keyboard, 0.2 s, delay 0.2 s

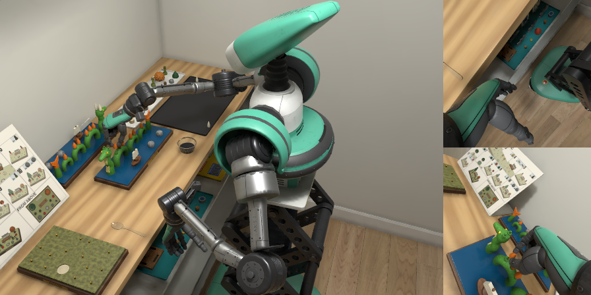R -369 921 1190, -11 99 -3, -98 -12 -17, 3, tips 15 33 125, 16 57 126, 7 44 67, -10 41 60, -21 40 54. L -79 1062 845, 54 78 -31, 60 -61 -51, 96, tips 15 12 123, 21 -106 124, 4 -106 125, -13 -107 122, -28 -104 102. Base. Camera 1035, 1 62 79, 100 -1 0

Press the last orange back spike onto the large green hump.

R> a1 f9 x3
